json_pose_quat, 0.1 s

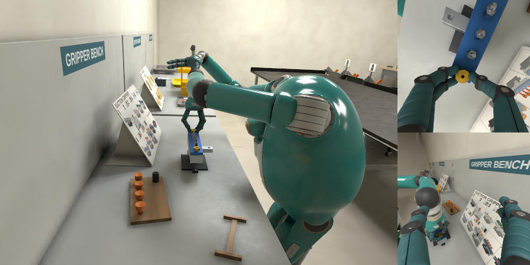R 523 -285 379, 24 96 -13, 97 -24 3, 126, tips 0 -75 146, 12 74 147, -12 74 147. L 430 -129 123, -2 15 -99, 82 56 6, 18, tips 0 18 145, 12 -17 146, -12 -18 146. Base. Camera 222 1000 536, 15 -93 -35, -98 -18 5
{"right": {"position": [0.523, -0.285, 0.379], "rotation": [0.397, -0.584, -0.472, -0.528], "gripper": 0.126, "thumb": [0.000, -0.075, 0.146], "index": [0.012, 0.074, 0.147], "middle": [-0.012, 0.074, 0.147]}, "left": {"position": [0.430, -0.129, 0.123], "rotation": [0.044, -0.464, -0.883, -0.060], "gripper": 0.018, "thumb": [0.000, 0.018, 0.145], "index": [0.012, -0.017, 0.146], "middle": [-0.012, -0.018, 0.146]}, "base": [0.000, 0.000, 0.000]}

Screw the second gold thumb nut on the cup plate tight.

{"left": {"position": [0.430, -0.130, 0.123], "rotation": [0.057, -0.659, -0.748, -0.051], "gripper": 0.003, "thumb": [0.000, 0.013, 0.143], "index": [0.012, -0.013, 0.145], "middle": [-0.012, -0.013, 0.144]}}
